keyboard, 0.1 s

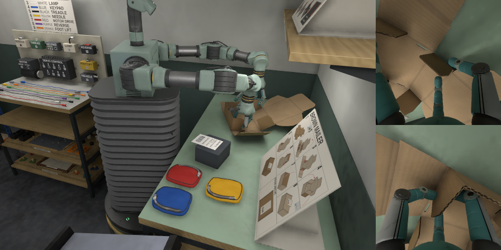R 283 623 1079, -6 100 0, -1 0 100, 1, tips 0 -11 132, 6 4 132, -5 5 131. L 388 565 1283, 0 100 0, 39 -1 92, 101, tips 0 32 146, 97 -56 128, -27 -16 146. Base. Camera 645, 0 49 87, 100 -1 0

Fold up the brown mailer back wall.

R> x1 L> x3 thumb 0 -6 2 middle 3 2 1
